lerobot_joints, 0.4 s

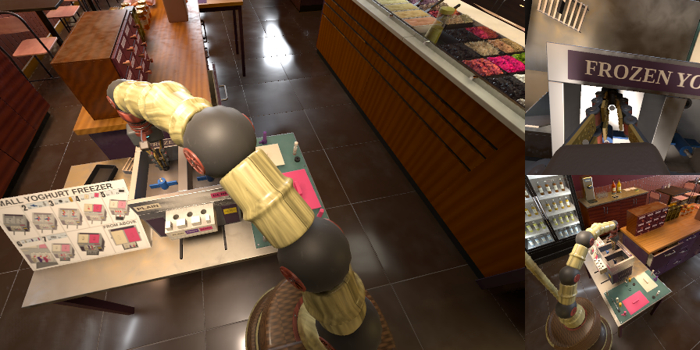R joints -35 34 16 61 0 69 25, 625 425 249, 1 0 -100, 18 -98 0, 11. Torso joints 132. Base. Camera 46 179 887, 57 -12 -81, -21 -98 0
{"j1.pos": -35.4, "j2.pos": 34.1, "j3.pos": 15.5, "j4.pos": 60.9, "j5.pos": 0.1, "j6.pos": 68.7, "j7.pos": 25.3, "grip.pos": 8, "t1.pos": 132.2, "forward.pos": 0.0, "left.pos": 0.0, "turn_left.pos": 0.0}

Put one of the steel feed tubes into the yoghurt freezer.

{"j1.pos": -35.4, "j2.pos": 34.7, "j3.pos": 16.3, "j4.pos": 61.4, "j5.pos": 0.0, "j6.pos": 67.2, "j7.pos": 25.3, "grip.pos": 0, "t1.pos": 131.9, "forward.pos": 0.1, "left.pos": 0.0, "turn_left.pos": 0.0}
